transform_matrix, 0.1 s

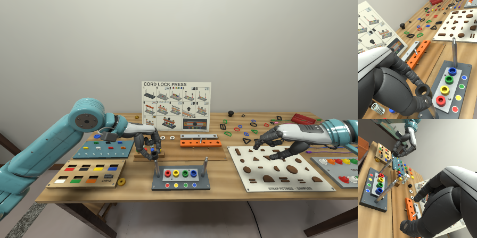R 441 -270 202, 15 35 -93, 37 85 38, 26, tips 15 19 124, 15 75 125, 6 44 74. L 466 85 165, -24 -29 -92, -77 64 0, 11, tips 15 -28 124, 16 -62 126, 6 -45 62. Base. Head 0 35. Camera 198 0 499, 81 0 -58, 0 -100 0
right matrix: -0.918 0.368 0.145 0.441 0.396 0.850 0.349 -0.270 0.005 0.378 -0.926 0.202; gripper: 0.026; thumb: 0.015 0.019 0.124; index: 0.015 0.075 0.125; middle: 0.006 0.044 0.074
left matrix: -0.588 -0.771 -0.243 0.466 -0.714 0.636 -0.293 0.085 0.380 0.001 -0.925 0.165; gripper: 0.011; thumb: 0.015 -0.028 0.124; index: 0.016 -0.062 0.126; middle: 0.006 -0.045 0.062
base: 0.000 0.000 0.000
head: -0.001 0.619

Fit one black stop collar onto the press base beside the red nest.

right thumb: 0.015 0.018 0.124
left matrix: -0.585 -0.771 -0.250 0.467 -0.714 0.636 -0.293 0.084 0.385 0.007 -0.923 0.159; gripper: 0.000; thumb: 0.016 -0.043 0.119; index: 0.018 -0.046 0.121; middle: 0.006 -0.045 0.063
head: -0.002 0.622
